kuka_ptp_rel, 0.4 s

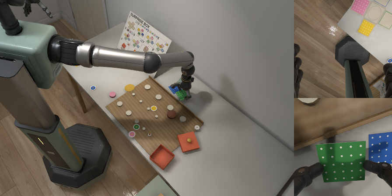R joints 52 84 -83 54 -61 14 26, 318 -766 51, 0 -1 -100, 78 62 0, 58, tips 0 -38 135, 23 86 141, 0 37 137, -23 86 141. L joints 131 39 -108 118 -84 32 -105, 450 180 396, 0 0 -100, 0 -100 0, 126, tips 0 76 145, 23 -74 147, 0 -74 147, -23 -74 147. Torso joints 808. Base. Camera -594 -731 1252, 56 12 -82, 23 -97 1

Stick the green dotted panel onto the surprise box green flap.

R: PTP_REL {A1 1.95, A2 5.20, A3 4.23, A4 24.75, A5 -4.33, A6 -9.75, A7 0.85}
R: GRIP(42.7)
R: SET_thumb({thumb_x 0.0, thumb_y -1.1, thumb_z 0.0})
R: SET_index({index_x 0.0, index_y 2.2, index_z -1.0})
R: SET_middle({middle_x 0.0, middle_y 2.0, middle_z 0.1})
R: SET_ring({ring_x 0.0, ring_y 5.6, ring_z -3.3})
L: PTP_REL {A1 -0.17, A2 -0.44, A3 -0.08, A4 -0.47, A5 0.05, A6 -0.01, A7 -0.08}
SET_base({forward 0.0, left 0.0, turn_left 0.04})
